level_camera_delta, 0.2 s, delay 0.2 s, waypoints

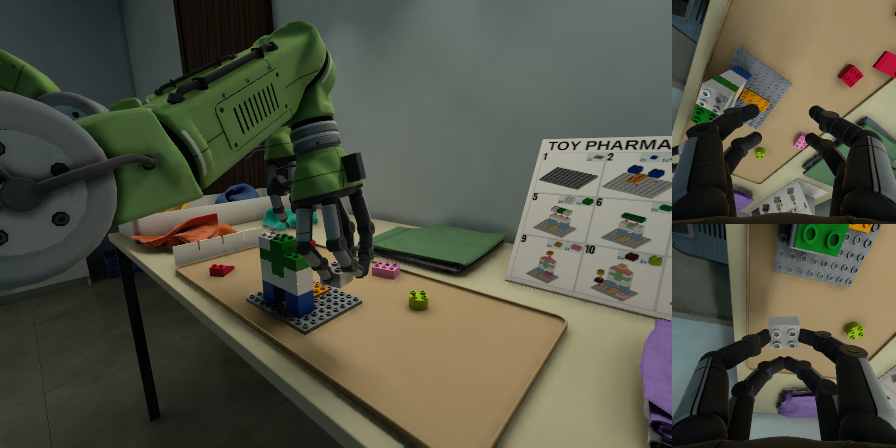R 10 154 392, 21 97 -13, 54 -1 84, 25, tips 19 -19 145, 18 21 145, -18 4 146, -18 -4 146. L -74 118 603, 14 99 -3, 18 1 98, 55, tips 18 35 146, 18 -36 146, -18 -35 146, -18 35 147. Base. Camera 1031, -1 24 97, 100 3 0

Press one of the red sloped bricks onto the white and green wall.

R454455553499511501485t500531483i500456473m500456463r500544462 L499522558501464500499t500500501i500500500m500500500r500500499 B500500500
